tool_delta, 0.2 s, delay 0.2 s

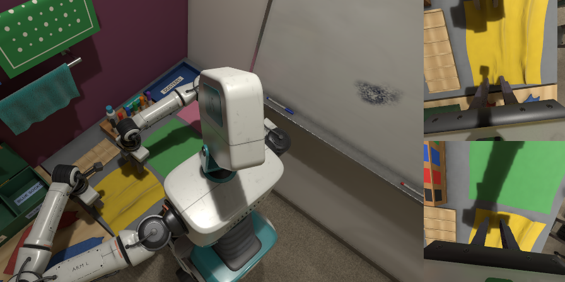R -223 1016 492, -3 100 -4, 78 0 -62, 31. L -353 1016 342, 5 100 5, 78 -1 -62, 31. Base. Camera 1799, 7 85 53, 100 -8 0

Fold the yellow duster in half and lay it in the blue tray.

R501464506500500500488 L500459505500500500488 B500500500
